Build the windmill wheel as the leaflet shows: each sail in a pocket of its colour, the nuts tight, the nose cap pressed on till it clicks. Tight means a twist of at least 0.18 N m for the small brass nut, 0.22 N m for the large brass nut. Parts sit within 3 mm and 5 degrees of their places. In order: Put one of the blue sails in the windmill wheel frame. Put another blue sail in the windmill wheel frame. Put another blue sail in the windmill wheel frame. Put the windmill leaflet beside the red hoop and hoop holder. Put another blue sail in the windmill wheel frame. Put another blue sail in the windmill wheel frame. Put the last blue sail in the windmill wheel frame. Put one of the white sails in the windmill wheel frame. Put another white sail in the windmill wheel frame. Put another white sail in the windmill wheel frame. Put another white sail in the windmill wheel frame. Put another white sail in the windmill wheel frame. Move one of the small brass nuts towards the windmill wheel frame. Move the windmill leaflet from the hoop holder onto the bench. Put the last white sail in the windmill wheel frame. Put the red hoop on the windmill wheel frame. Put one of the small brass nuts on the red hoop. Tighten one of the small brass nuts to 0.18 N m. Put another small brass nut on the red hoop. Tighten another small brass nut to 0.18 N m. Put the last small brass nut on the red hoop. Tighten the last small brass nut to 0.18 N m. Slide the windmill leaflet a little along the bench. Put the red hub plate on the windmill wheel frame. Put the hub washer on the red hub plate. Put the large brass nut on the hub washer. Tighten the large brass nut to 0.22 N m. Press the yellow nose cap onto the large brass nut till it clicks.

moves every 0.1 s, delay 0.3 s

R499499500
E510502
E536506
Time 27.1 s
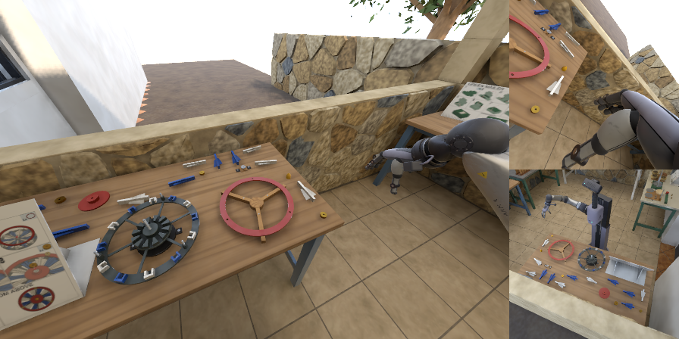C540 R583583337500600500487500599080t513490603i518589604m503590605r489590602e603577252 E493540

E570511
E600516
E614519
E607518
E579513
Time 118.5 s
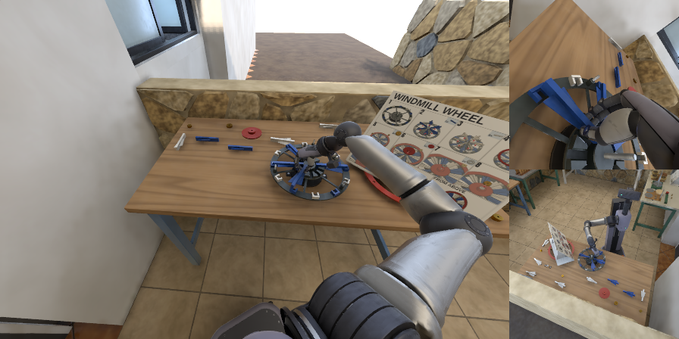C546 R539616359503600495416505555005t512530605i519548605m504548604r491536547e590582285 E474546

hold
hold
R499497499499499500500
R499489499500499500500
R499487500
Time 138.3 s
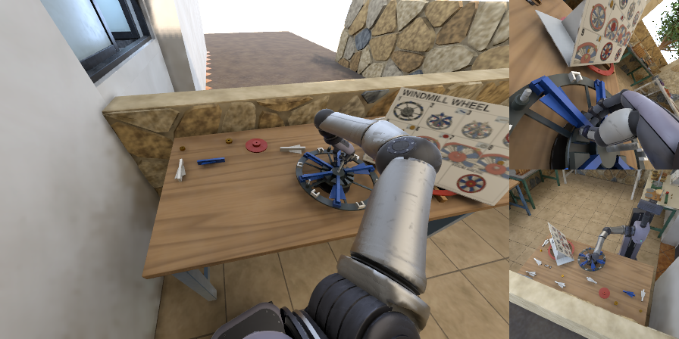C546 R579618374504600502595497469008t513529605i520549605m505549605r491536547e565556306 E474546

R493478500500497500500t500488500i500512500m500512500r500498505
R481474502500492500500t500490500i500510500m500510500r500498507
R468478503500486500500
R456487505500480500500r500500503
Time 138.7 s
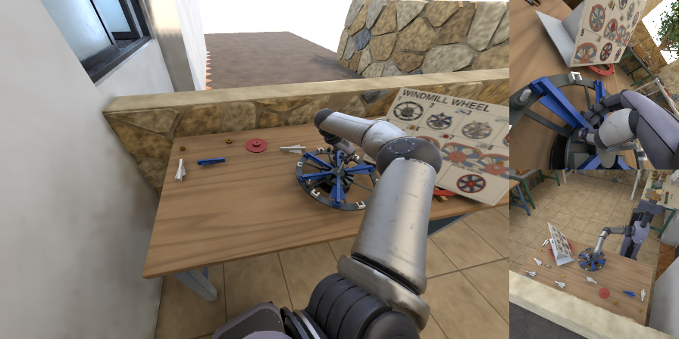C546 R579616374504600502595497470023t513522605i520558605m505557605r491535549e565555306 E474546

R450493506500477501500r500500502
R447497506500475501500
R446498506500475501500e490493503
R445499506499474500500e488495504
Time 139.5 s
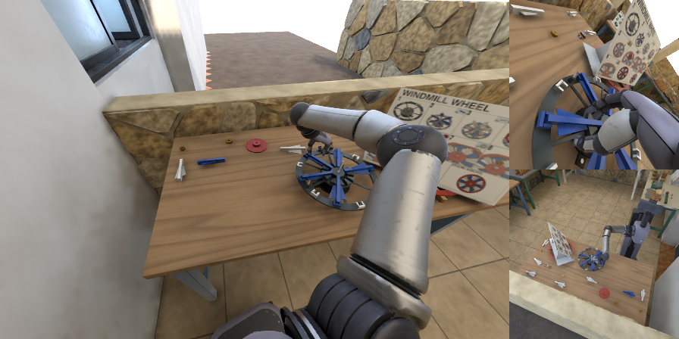C546 R551609377502600503599497514038t512514605i520565605m505565605r491533555e559548306 E474546

R446499507500475501500
R446499507500474500500e481498507
R445499506499474500500e481500507
R446500506499474500500
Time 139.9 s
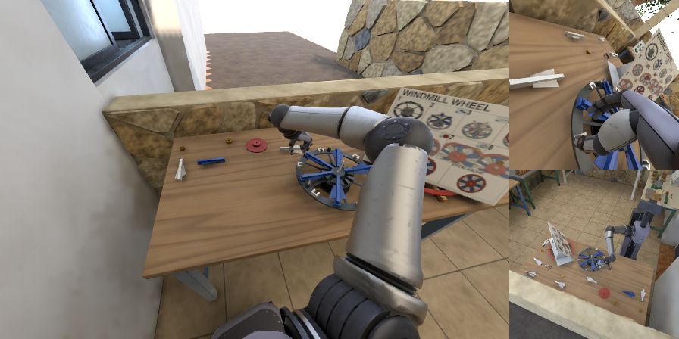C546 R536609380501600503592498539038t512514605i520565605m505565605r491533555e555546308 E474546

R446499506499475501500
R446499507500475501500
R445498507500475501500
R445499507500475500500
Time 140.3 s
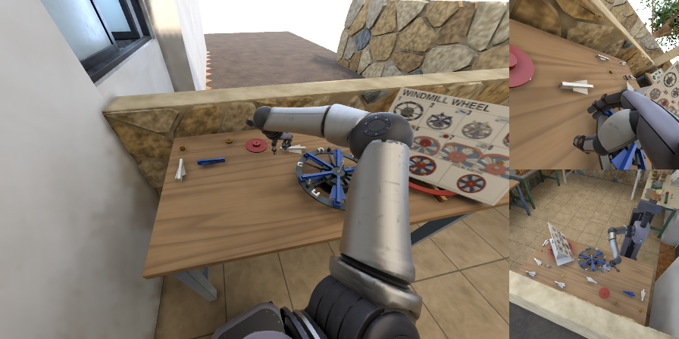C546 R516609382500600502574498567038t512514605i520565605m505565605r491533555e546546311 E474546

R445499506500475500500e476506507
R446499506500475500500
R446499506500474500500
R446499507500474500500
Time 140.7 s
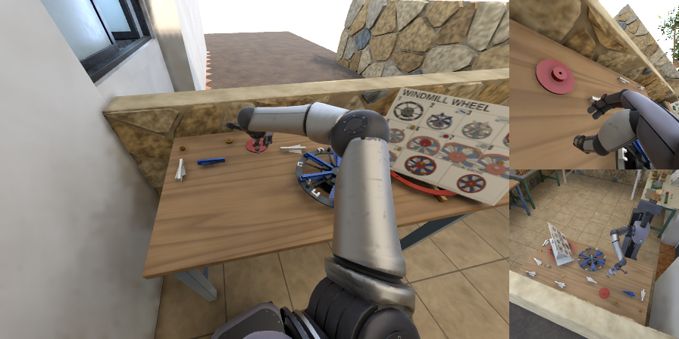C546 R498609385500600501553499585038t512514605i520565605m505565605r491533555e537546313 E474546

R445499507500474500500
R446500507500475500500
R446501506500475500500
R447506506500475500500
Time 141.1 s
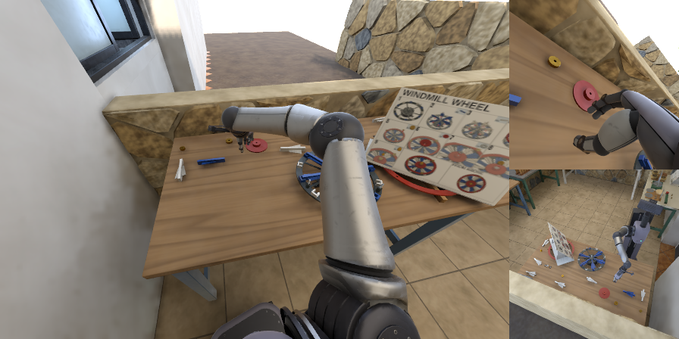C546 R482609387500600501529500596038t512514605i520565605m505565605r491533555e531548314 E474546

R450512506500477500500
R461522504500482500500e474528504
R473529502500488500500e482527503
R486524501
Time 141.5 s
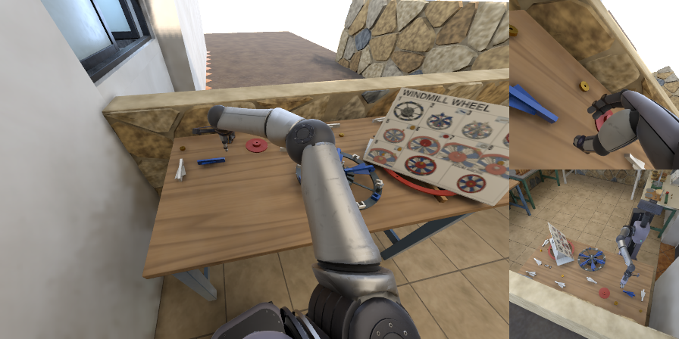C546 R465610389500600500501500600038t512514605i520565605m505565605r491533555e520553316 E474546

R494513500501497501500
hold
hold
R500499499500500500500
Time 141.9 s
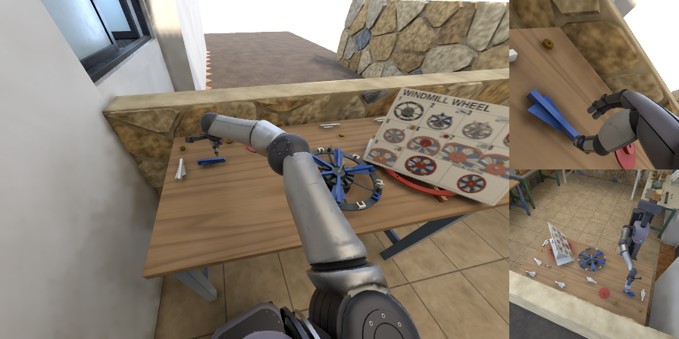C546 R454618391501600499484501599038t512514605i520565605m505565605r491533555e513562317 E474546

hold
hold
hold
R501511498t500506500i500495500m500495500
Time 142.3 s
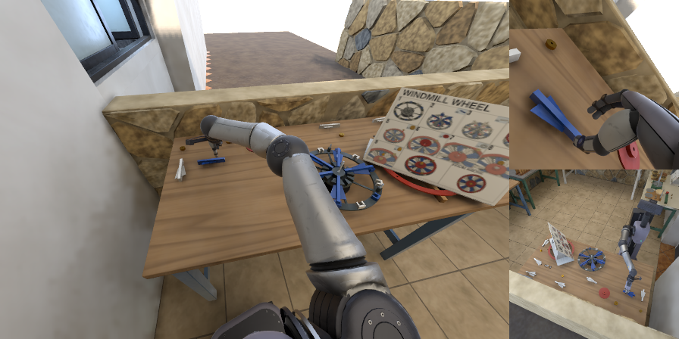C546 R454619391500600500483500599038t512514605i520565605m505565605r491533555e513562317 E474546

R501523499
R502531499i500495500m500495500
R501528499t500505500i500495500m500495500
R500519499t500504500i500495500m500495500
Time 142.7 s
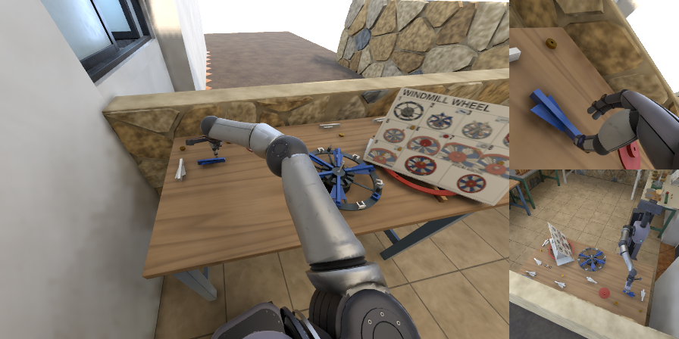C546 R454621391500600500483500599033t513516605i520562605m505562605r491533555e513563317 E474546

Rt500505500i500495500m500495500
Rt500505500i500495500m500495500
Rt500505500i500495500m500495500
Rt500505500i500495500m500495500
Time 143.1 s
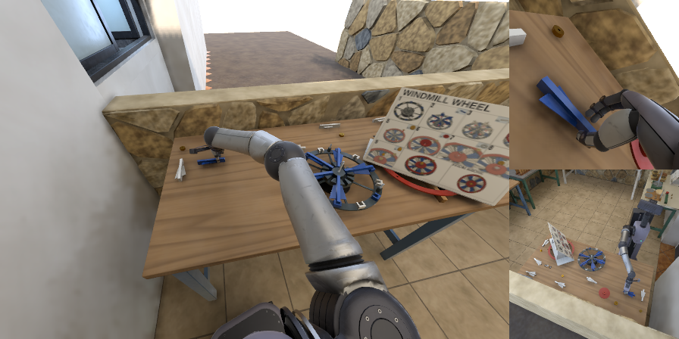C546 R454630391500600500483500599020t513523605i520555605m505555605r491533555e512567317 E474546

Rt500505500i500494500m500495500
Rt500505500i500494500m500495500
Rt500502500i500494500m500495500
Rt500505498i500498499m500499499
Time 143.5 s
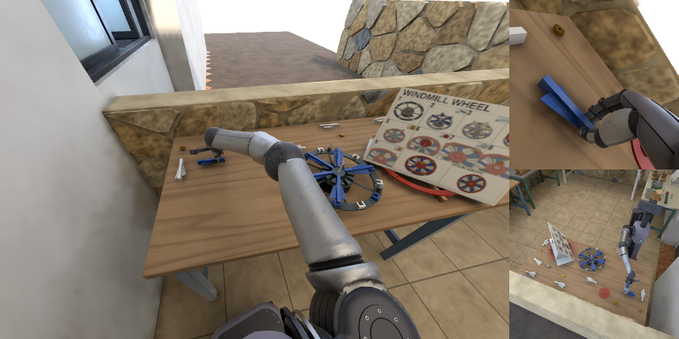C546 R454630391500600500483500599009t513528605i520550606m505550605r491533555e512567317 E474546

Rt501511496i499496498m499497498r500501498
R500498499t502517494i498495497m499495497r500500497
R500496499i498493497m499494497
R500490499i499492497m500493497r500500498
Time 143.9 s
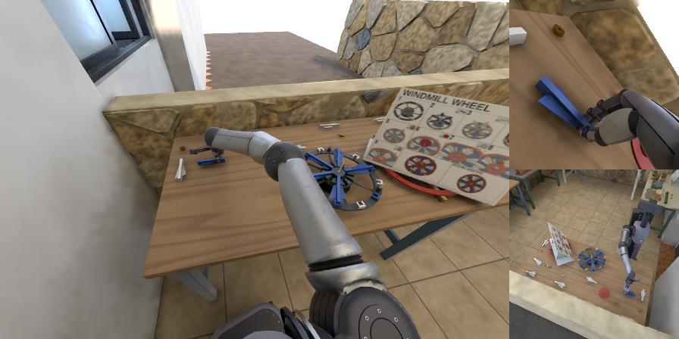C546 R454630391500600500483500599006t513529605i520548606m505548605r491534555e512567317 E474546

R500481498r500500498
R500472498r500500498
R500464498
R499460499i498492497r500500498e503487498
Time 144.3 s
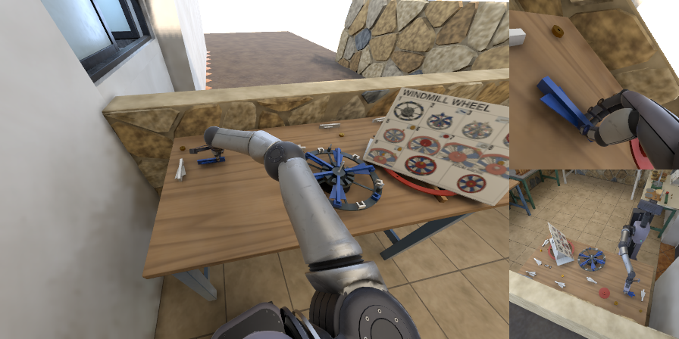C546 R454629391500600500483500599005t513530604i520548606m505548605r491534552e512567317 E474546

R499458499
R500465499
Rr500501498
R500490499
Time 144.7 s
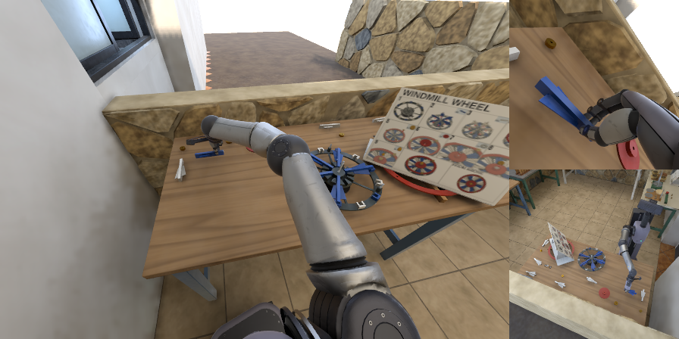C546 R454616391500600500483500599005t513530604i520548606m506548605r491534550e513561317 E474546

hold
R499498499
Rm499493496r500501499
hold
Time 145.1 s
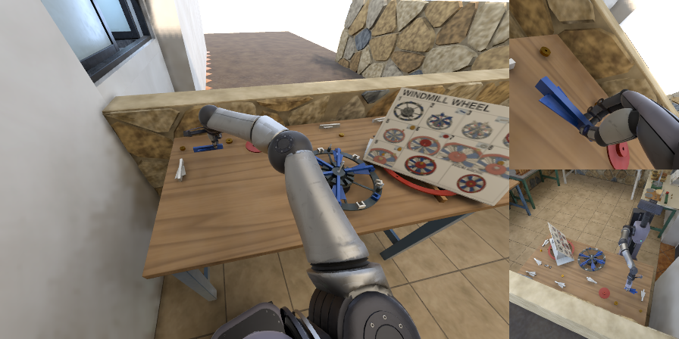C546 R454611391500600500483500599005t513530604i520548606m506548605r491535548e513559316 E474546

hold
B499499501
B496496503
B491491507
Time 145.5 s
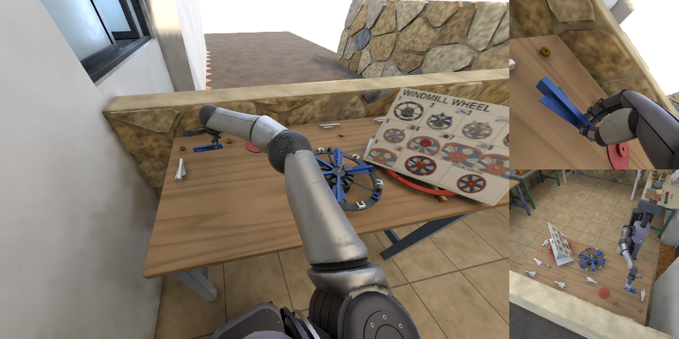C546 R454611391500600500483500599005t513530604i520548606m505548605r491536547e513559316 E474546

B486486511
B482482515
B478478519
B474473523
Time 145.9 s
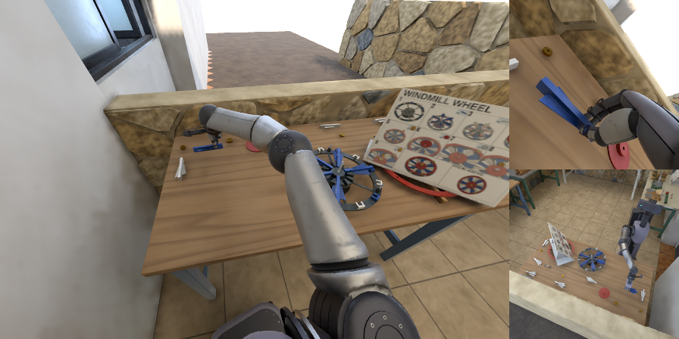C546 R454611391500600500483500599005t513530604i520548606m505548605r491536547e514559316 E474546

B469469526
B466465529
B462461532
B460457534
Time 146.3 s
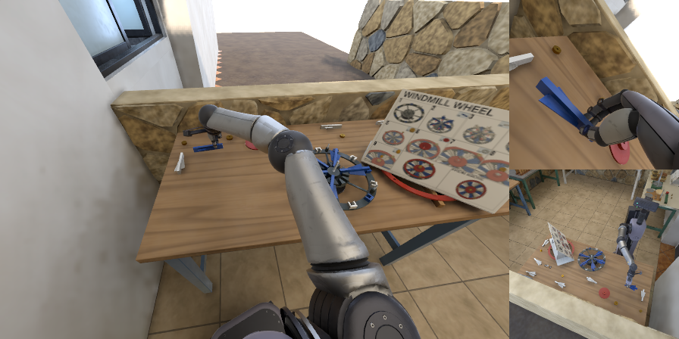C546 R454611391500600500483500599005t513530604i520548606m505548605r491536547e514559316 E474546

B457454537
B454452539
B452450541
B450448543
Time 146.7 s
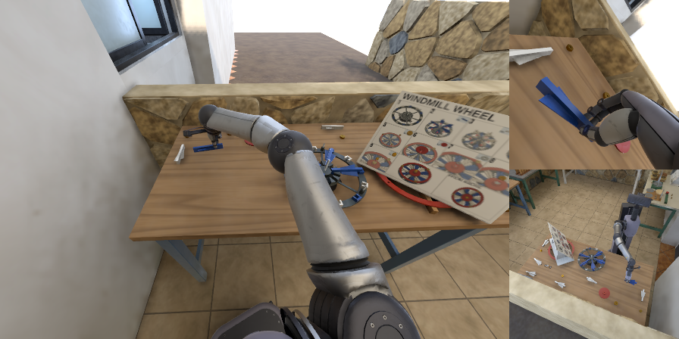C546 R454611391500600500483500599005t513530604i520548606m505548605r491536547e514559316 E474546

B449446544
B448444545
B447443546
B447443546
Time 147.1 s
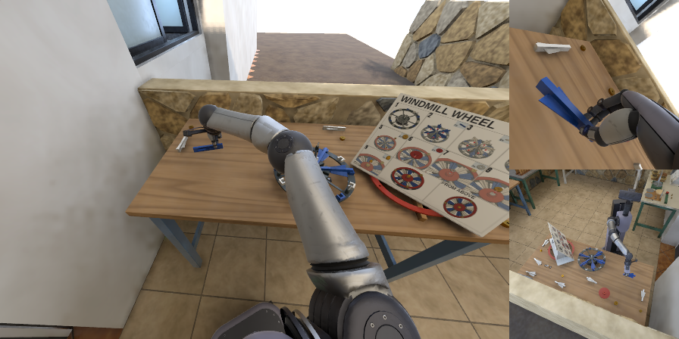C546 R454611391500600500483500599005t513530604i520548606m505548605r491536547e514559316 E474546

B447444546
B448445545
Ri498491496m500494497r500501500 B448446544
B450447543
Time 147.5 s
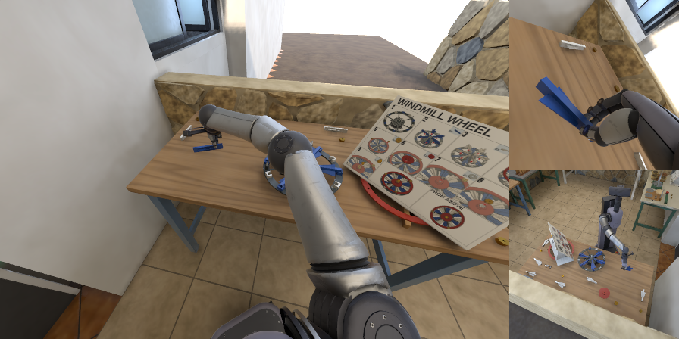C546 R454611391500600500483500599005t513530604i520548606m505548605r491536547e513559316 E474546

B451448542
B454450540
B456453538
B459457536
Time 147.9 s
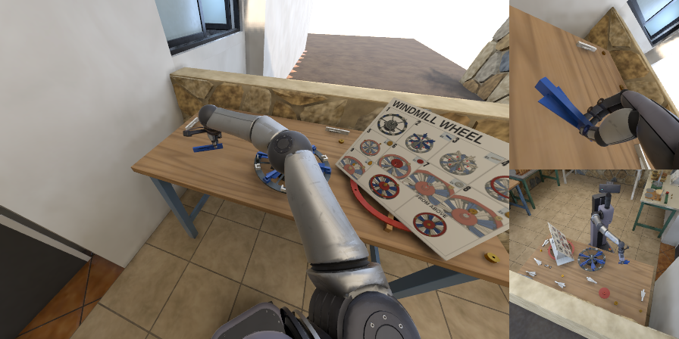C546 R454611391500600500483500599005t513530604i520547605m506548605r491537547e513559316 E474546

B461460533
B465464530
B468468527
B472472523
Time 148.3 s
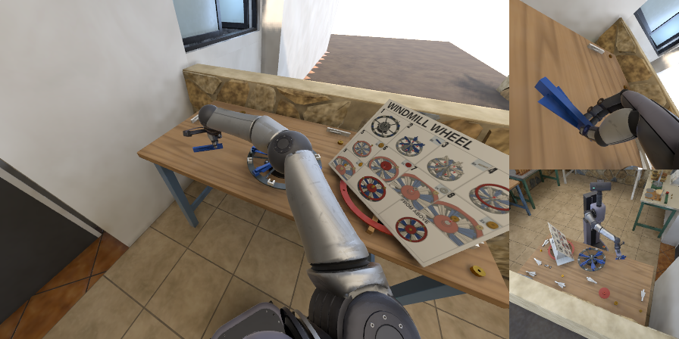C546 R454611391500600500483500599005t513530604i520547605m506548605r491537547e513559316 E474546

B476476520
B481480516
B485485513
B490490509
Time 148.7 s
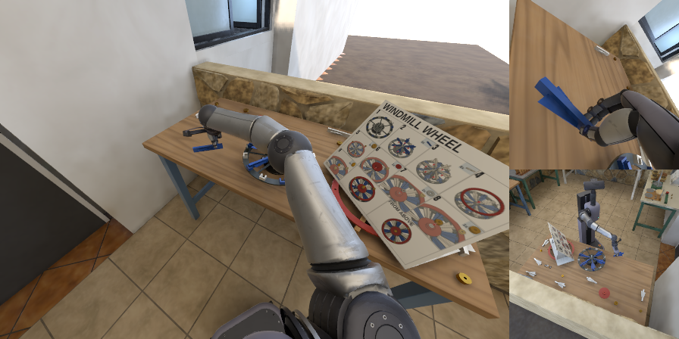C546 R454611391500600500483500599005t513530604i520547605m506548605r491537547e513559316 E474546

B495495505
hold
hold
hold
